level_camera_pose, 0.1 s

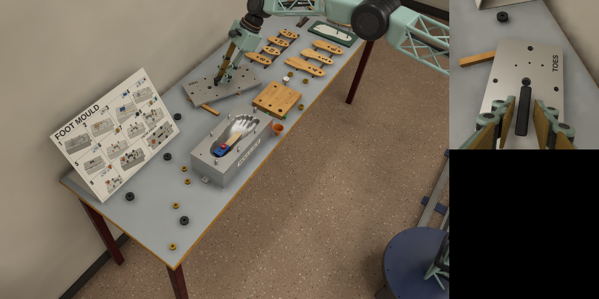R -1 1120 1299, -44 87 -23, -45 0 89, 32. Base. Camera 1187, 0 79 62, 100 -1 0
R500780575456587477455500589032 B500500500

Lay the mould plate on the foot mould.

R500780575455587477455500589032
